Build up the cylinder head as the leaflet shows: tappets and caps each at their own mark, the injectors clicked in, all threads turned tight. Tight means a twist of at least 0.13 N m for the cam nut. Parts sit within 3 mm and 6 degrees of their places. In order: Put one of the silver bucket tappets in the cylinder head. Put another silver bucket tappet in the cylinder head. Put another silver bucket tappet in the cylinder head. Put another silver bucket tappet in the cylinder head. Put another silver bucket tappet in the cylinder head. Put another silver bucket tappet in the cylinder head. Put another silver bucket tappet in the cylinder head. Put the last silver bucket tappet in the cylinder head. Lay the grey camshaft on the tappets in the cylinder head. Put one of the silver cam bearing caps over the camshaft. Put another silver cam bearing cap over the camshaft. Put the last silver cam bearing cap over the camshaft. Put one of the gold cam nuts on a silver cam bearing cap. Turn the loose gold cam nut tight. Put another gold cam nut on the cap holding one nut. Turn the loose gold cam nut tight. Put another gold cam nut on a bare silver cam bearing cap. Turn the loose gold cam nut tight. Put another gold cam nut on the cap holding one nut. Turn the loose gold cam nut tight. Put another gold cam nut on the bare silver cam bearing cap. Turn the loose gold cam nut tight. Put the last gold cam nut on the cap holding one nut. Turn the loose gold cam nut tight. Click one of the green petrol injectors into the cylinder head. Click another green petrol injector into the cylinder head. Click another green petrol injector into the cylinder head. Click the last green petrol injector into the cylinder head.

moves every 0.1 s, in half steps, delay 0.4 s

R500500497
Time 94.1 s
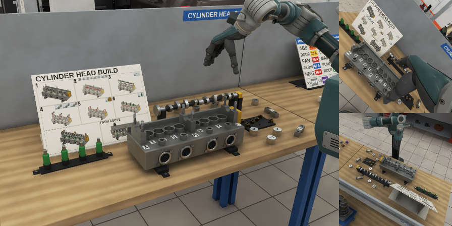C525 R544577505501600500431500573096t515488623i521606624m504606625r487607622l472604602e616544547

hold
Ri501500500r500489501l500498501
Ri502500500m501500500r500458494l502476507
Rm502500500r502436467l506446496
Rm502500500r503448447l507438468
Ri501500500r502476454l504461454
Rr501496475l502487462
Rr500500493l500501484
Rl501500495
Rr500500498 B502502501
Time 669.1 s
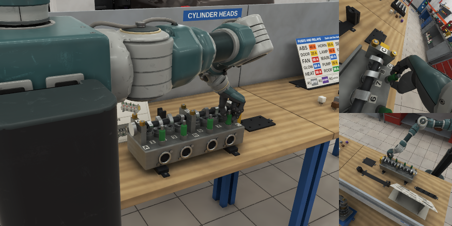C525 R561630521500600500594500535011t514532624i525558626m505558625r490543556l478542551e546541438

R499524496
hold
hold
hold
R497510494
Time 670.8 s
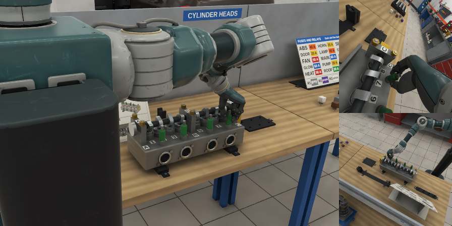C525 R561630521500600500594500535011t514531624i525558626m505558625r490543556l478542551e546541437

R499462496t501492500i499510499m500509500r500498504l500499503
R500448494t501493500i499510499m501510500
R500426494t501496500r500498507l501498506
R499406496i499503500r500499505l500499503
R500392494r500500504l500500503
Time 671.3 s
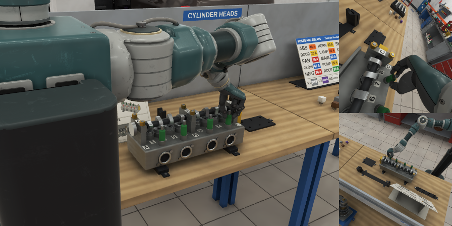C525 R561626521500600500594500535017t514529624i526561626m505561625r490543556l478542551e547540436

R502388490r500500502l500500502
R515398469r500500502
R529418443r500500502
R541452424l500500501
R544480418r500500501
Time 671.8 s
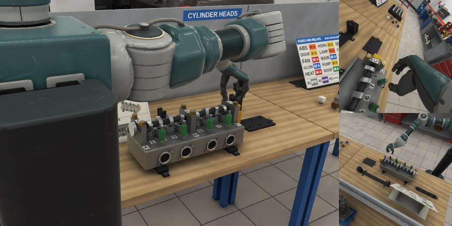C525 R561607521500600500594500535033t515523624i524571625m506570626r490540563l478540556e553537431

R538498429
R529502443l501499501e524530447
R518500461
R511500473500500500500
R506498486
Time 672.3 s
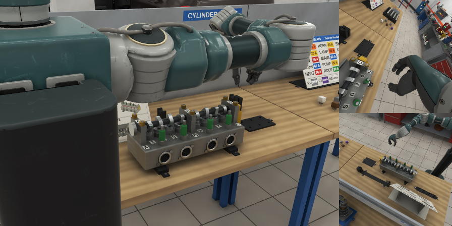C525 R568590508500600500594500535033t515523624i524571625m506570626r490541566l478540559e563540417

hold
hold
hold
hold
hold
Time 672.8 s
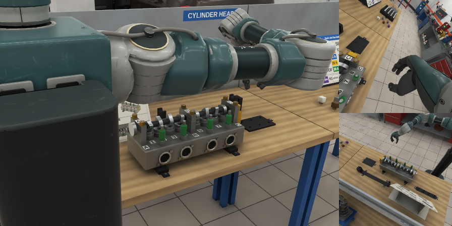C525 R573590499500600500594500535033t515523624i524571625m506570626r490540566l479539559e568545408

R499500496
hold
hold
hold
hold
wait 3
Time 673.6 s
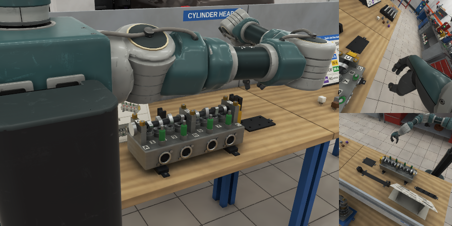C525 R573590499500600500594500535033t515523624i524571625m506570626r490540566l479539559e568545408

hold
hold
hold
hold
hold
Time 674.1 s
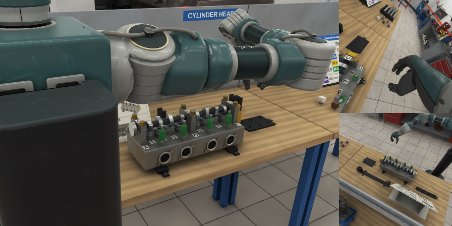C525 R573591499500600500594500535033t515523624i524571625m506570626r490540566l479539559e568545408

done
